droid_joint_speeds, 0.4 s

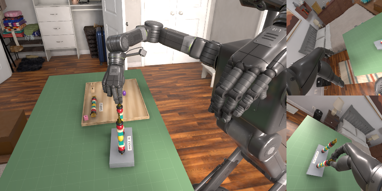R joints 112 64 -104 105 113 -58 -22, 456 -239 211, 0 -1 -100, 53 85 -1, 0, tips 16 38 125, 24 53 125, 9 53 126, -10 40 61, -21 40 55. L joints 131 54 -76 113 98 -104 60, 362 217 439, 0 0 -100, -100 0 0, 96, tips 15 12 123, 21 -106 124, 4 -106 125, -13 -107 122, -28 -104 102. Torso joints 321. Base. Camera 665 437 643, -37 -78 -51, -91 43 0

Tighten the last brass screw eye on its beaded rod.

[0.32, -0.05, -0.28, 0.53, -1.29, -0.17, 2.51, 1.00, 0.000, 0.000, 0.000, 0.000, 0.000, 0.000, -0.001, -0.002, -0.001, 0.000, 0.000, -0.007, -0.001, 0.000, -0.004, 0.00, 0.00, 0.00, 0.00, 0.00, 0.00, 0.00, 0.00, 0.000, 0.000, 0.000, 0.000, 0.000, 0.000, 0.000, 0.000, 0.000, 0.000, 0.000, 0.000, 0.000, 0.000, 0.000, -0.002, 0.000, 0.000, 0.000]
